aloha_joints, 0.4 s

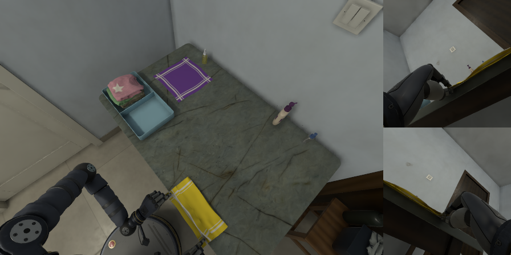R joints 26 38 -100 104 -89 -98 114, 416 -128 10, 97 0 -25, 25 0 97, 0, tips 16 40 125, 18 51 126, 6 44 69, -10 40 61, -21 40 55. L joints 29 38 -101 110 -81 -96 110, 418 115 8, 93 0 -38, -38 0 -93, 0, tips 16 -39 125, 18 -53 126, 6 -43 66, -10 -40 59, -21 -40 53. Torso joints 602. Base. Camera 469 -21 876, 27 35 -90, 76 -65 -2
[0.499, 0.668, -1.771, 1.919, -1.414, -1.677, 1.919, 0.00, 0.016, -0.039, 0.125, 0.018, -0.053, 0.126, 0.006, -0.043, 0.066, -0.010, -0.040, 0.059, -0.021, -0.040, 0.053, 0.456, 0.671, -1.743, 1.823, -1.560, -1.714, 1.995, 0.00, 0.016, 0.040, 0.125, 0.018, 0.051, 0.126, 0.006, 0.044, 0.069, -0.010, 0.040, 0.061, -0.021, 0.040, 0.055, 0.602, 0.000, 0.000, 0.000]

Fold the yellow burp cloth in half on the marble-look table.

[0.504, 0.677, -1.766, 1.948, -1.394, -1.667, 1.900, 0.00, 0.017, -0.061, 0.117, 0.020, -0.032, 0.117, 0.006, -0.044, 0.063, -0.011, -0.042, 0.057, -0.021, -0.041, 0.051, 0.460, 0.687, -1.738, 1.861, -1.536, -1.697, 1.977, 0.00, 0.017, 0.061, 0.117, 0.020, 0.033, 0.118, 0.006, 0.044, 0.064, -0.010, 0.041, 0.057, -0.021, 0.041, 0.052, 0.602, 0.000, 0.000, 0.000]
